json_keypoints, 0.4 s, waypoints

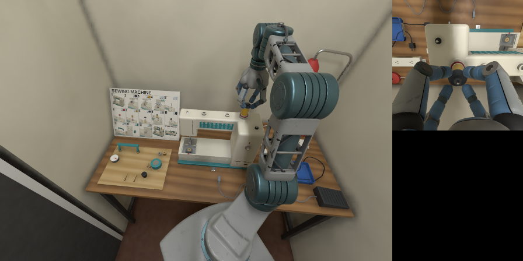R 428 -323 1091, 0 0 -100, 97 24 0, 34, tips 0 -27 157, 27 0 157, 0 26 157, -27 0 157. Base. Head -26 47. Camera 11 128 1533, 61 -30 -74, -44 -90 0
{"arm": {"points": [428.4, -323.1, 1210.9, 402.3, -329.4, 1090.9, 454.4, -316.6, 1090.9], "thumb": [0.0, -26.9, 157.2], "index": [27.0, 0.0, 157.1], "middle": [0.0, 25.8, 157.4], "ring": [-27.0, 0.0, 157.2]}, "base": [0.0, 0.0, 0.000], "head": [-0.455, 0.826]}

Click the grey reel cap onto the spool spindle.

{"arm": {"points": [428.4, -323.1, 1210.8, 409.0, -327.7, 1090.8, 447.6, -318.2, 1090.8], "thumb": [0.0, -20.2, 157.2], "index": [20.6, 0.0, 157.1], "middle": [0.0, 17.7, 157.4], "ring": [-20.6, 0.0, 157.2]}, "base": [0.0, 0.0, 0.001]}
